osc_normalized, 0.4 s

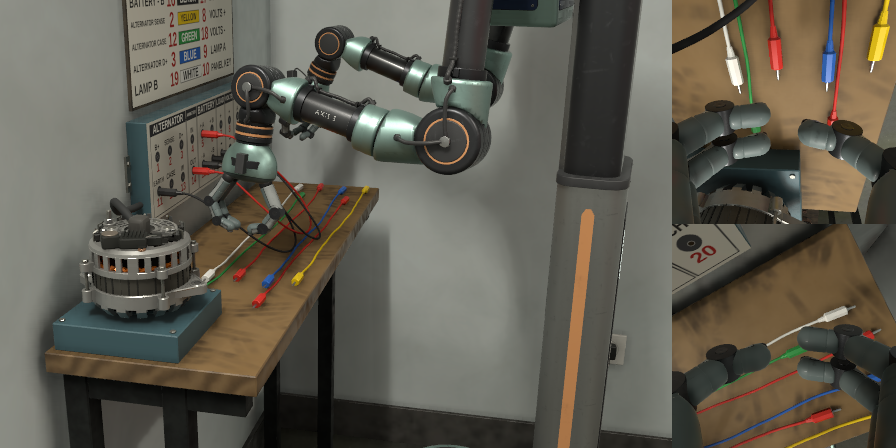R 548 -234 139, 42 -1 -91, -26 -96 -11, 17, tips 0 -18 130, 12 17 131, -12 16 130. L 408 295 92, 9 13 -99, -100 -2 -10, 18, tips 0 18 130, 12 -17 131, -12 -17 131. Base. Camera -178 1424 501, 33 -89 -30, -94 -35 1

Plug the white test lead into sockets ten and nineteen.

[0.017, 0.003, -0.010, 0.000, 0.005, 0.000, 0.72, 0.000, 0.000, 0.000, 0.000, 0.000, 0.000, 0.000, 0.000, 0.000, 0.017, 0.003, -0.009, 0.000, 0.005, 0.000, 0.72, 0.000, 0.000, 0.000, 0.000, 0.000, 0.000, 0.000, 0.000, 0.000, -0.002, -0.001, 0.001]
